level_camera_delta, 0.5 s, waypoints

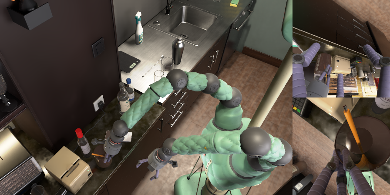R -211 1237 611, -36 91 -21, -50 0 87, 8. L 1 1187 538, -43 90 0, 39 19 -90, 92. Camera 1367, 0 77 64, 100 0 0

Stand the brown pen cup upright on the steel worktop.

R591451656501542492492 L500500500
